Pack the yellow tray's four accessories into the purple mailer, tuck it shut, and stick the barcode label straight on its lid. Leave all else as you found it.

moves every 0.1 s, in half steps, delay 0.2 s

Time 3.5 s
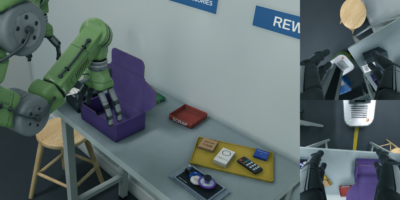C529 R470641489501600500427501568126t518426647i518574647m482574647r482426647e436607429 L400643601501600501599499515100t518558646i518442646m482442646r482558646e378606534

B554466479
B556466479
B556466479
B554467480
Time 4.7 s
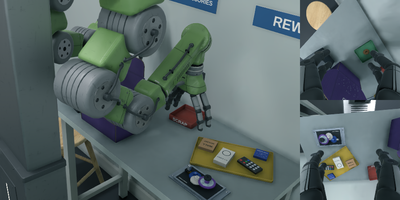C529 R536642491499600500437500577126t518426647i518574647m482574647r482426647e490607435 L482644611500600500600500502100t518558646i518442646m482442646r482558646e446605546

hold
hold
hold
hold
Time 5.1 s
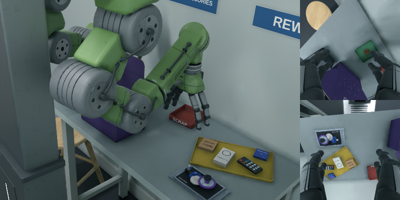C529 R534642491500600500437500577126t518426647i518574647m482574647r482426647e490607435 L480644611500600500600500502100t518558646i518442646m482442646r482558646e446605547

hold
hold
hold
R526510502500496500500t500502500i500499500m500499500r500501500 L464506485e481500479
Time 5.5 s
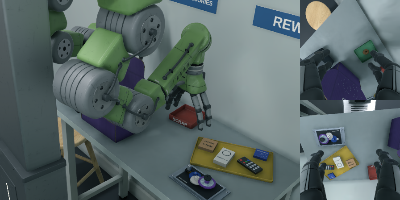C529 R536642491500600500437500577126t518426647i518574647m482574647r482426647e490607435 L481644611500600500600500502100t518558646i518442646m482442646r482558646e446605547

R555526506500492500500t500507500i500493500m500493500r500507500 L433514475500498500500
R574542507500486500500t500512500i500488500m500488500r500512500 L419518469500486500500e455506449
R575554505501482499500t500511500i500489500m500489500r500511500e536528532 L424516469500474500500t500496500i500504500m500504500r500496500e461508454
R578558508501478499500t500508499i500490499m500490499r500510499e539524532 L431516470500466500500t500491500i500509500m500509500r500491500e468508458
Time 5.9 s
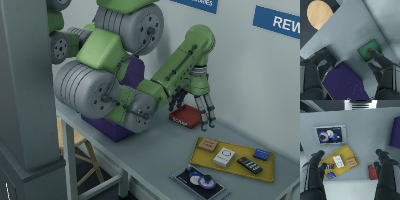C529 R544647493499600499433500574116t518434647i518566647m482566647r482434647e495610440 L470646608500600501600500505100t518558646i518442646m482442646r482558646e440607540

R578560511501478499500t500505500i500489500m500489500r500511500e524516518 L434516473499462501500t500488500i500513500m500513500r500487500e472508462
R580558515503478497500t500505500i500489500m500489500r500511500 L437514473499460501500i500513500m500513500r500487500e475508465
R580558518501478499500t500506500i500488500m500488500r500512500e527510518 L437516473499460501500t500495500i500506500m500506500r500494500e478512465
R575556517500484497500t500507500i500489500m500489500r500511500 L437516473499460501500t500496500i500504500m500504500r500496500
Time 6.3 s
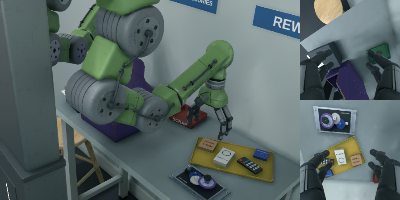C529 R558658494499600500423499564096t518442647i518554647m482554647r482446647e503613446 L458649603501600501596499527079t518548646i518453646m482453646r482547646e434608531

R568554513501488499500t500508500i500489500m500489500r500511500 L437512473500460500500t500503500
R547556506t500508500i500495500m500495500r500505500 L437514470500460500500t500496500i500517498m500517498r500483498
R524550501t500509500i500495500m500495500r500505500 L437512470499460501500t500498500i500501500m500501500r500499500
R507530498t500509500 L437510470499460501500t500489499i500510499m500510499r500490499
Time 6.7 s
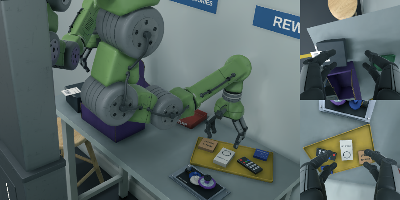C529 R573670498498600500417499556073t518452647i518541647m482541647r482459647e513615452 L446652598501600501584499554071t518545646i518459646m482459646r482541646e430612524

R501510499t500502500i500491499m500491499r500509499 L436510469499462501500t500498500i500493501m500493501r500507501
Rt500514498i500476495m500476495r500524495 L434510467500470500500
Rt500503500i500498500m500498500r500502500 L436508469500478500500
Ri500508501m500508501r500492501 L459506480
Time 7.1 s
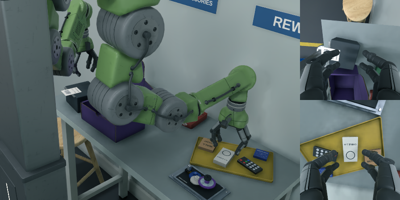C529 R575675498499600500417499555058t518460647i518534646m482534646r482466646e513616452 L433655592501600500566499575059t518539646i518464646m482464646r482536646e427614516

L483502492t500501500
Rt500498500
Ri500503500m500503500r500497500
hold
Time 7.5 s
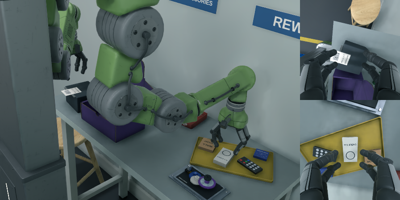C529 R575675498500600500417499555056t518463647i518536646m482536646r482464646e513616452 L425656588501600501561499579065t518541646i518459647m482459647r482541647e427614514

hold
R498498496
R498498496
hold
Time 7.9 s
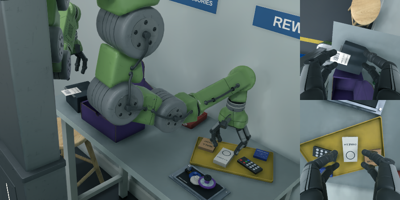C529 R575675498500600500417500555059t518462647i518537646m482537646r482463646e513616452 L426656588501600500561499579066t518541646i518459647m482459647r482541647e427614514

R499498499
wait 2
R500522500
R500544503
R500550503
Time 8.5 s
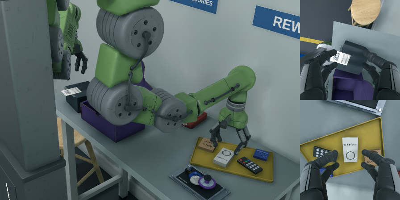C529 R575675498500600500417500555059t518462647i518537646m482537646r482463646e513617452 L426656588501600500561499579066t518541646i518459647m482459647r482541647e427614514

R500538500
R499524499
R499512499
R499504499
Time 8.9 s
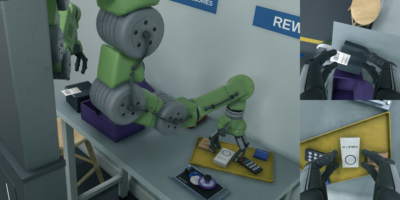C529 R575685498499600500417499555059t518462647i518537646m482537646r482463646e513620452 L426656588501600500561499579066t518541646i518459647m482459647r482541647e427614514

hold
hold
Rt500503500i500497500m500497500r500503500
Rt500508500i500492500m500492500r500508500
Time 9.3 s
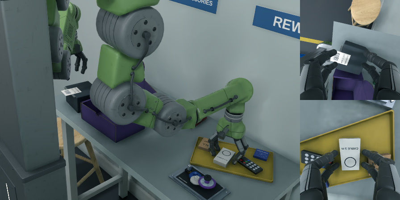C529 R575686498500600500417500555059t518463647i518537646m482537646r482463646e513620452 L425656588501600500561499579066t518541646i518459647m482459647r482541647e427614514

Rt500506500i500495500m500495500r500505500
Rt500504499i500493499m500493499r500507499
Rt500508498i500488498m500488498r500513498
Rt500510498i500486497m500486497r500515497
hold
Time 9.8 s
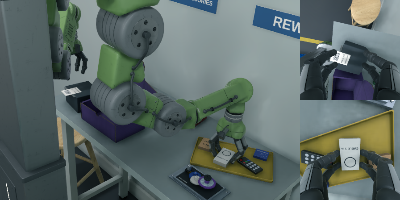C529 R575686498500600500417500555045t518469646i518530646m482530646r482469646e513620452 L426656588501600500561499579066t518541646i518459647m482459647r482541647e427614514

hold
hold
R499490499
R497478500
R486454503
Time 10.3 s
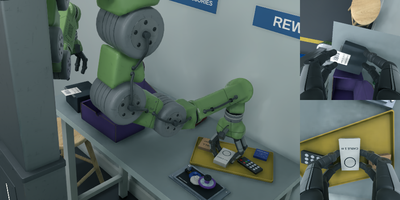C529 R575685498500600500417500555042t518471646i518529646m482529646r482471646e513620452 L426656588501600500561499579066t518541646i518459647m482459647r482541647e427614514

R466436506
R434444514
R403466521
R386484524501502499500
